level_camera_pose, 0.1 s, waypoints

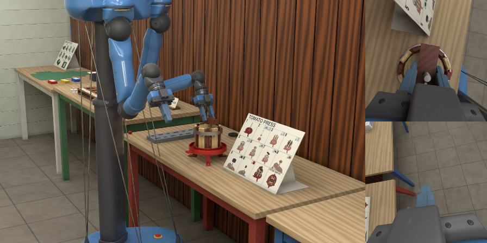R -58 529 2111, 33 75 -58, -88 0 -48, 0. L 131 690 2768, 23 88 -41, -87 1 -49, 38. Base. Camera 1673, 0 25 97, 100 0 0
R485632778533575442412500452000 L533672942523588459413501451038 B500500500

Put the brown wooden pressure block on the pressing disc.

R486632778 L533673942523589460413501451028
